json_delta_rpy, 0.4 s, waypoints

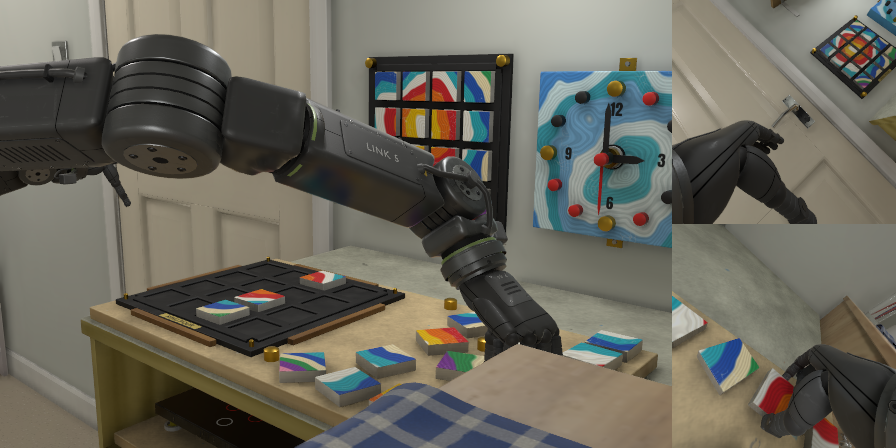R 568 -562 39, 0 0 -100, 12 -99 0, 30, tips 12 9 104, 12 66 105, 5 37 58, -8 34 52, -17 33 47. L 500 379 130, 71 0 -71, -71 0 -71, 81, tips 13 10 103, 18 -89 104, 3 -90 105, -11 -90 102, -24 -88 86. Base. Camera 68 -1014 344, 52 83 -21, 84 -54 -1

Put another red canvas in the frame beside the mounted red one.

{"right": {"position": {"x": -9.2, "y": 41.4, "z": 50.0}, "rotation": {"roll": 4.1, "pitch": 0.9, "yaw": 15.8}, "grip": 0.21, "thumb": {"thumb_x": 0.7, "thumb_y": 13.1, "thumb_z": -1.0}, "index": {"index_x": 1.3, "index_y": -13.5, "index_z": -2.1}, "middle": {"middle_x": 0.0, "middle_y": 0.0, "middle_z": -3.2}, "ring": {"ring_x": 0.0, "ring_y": 0.0, "ring_z": -2.2}, "little": {"little_x": 0.0, "little_y": -0.1, "little_z": -2.1}}, "left": {"position": {"x": -0.1, "y": 0.6, "z": -0.2}}, "base": {"forward": 0.1, "left": 0.0, "turn_left": 0.0}}
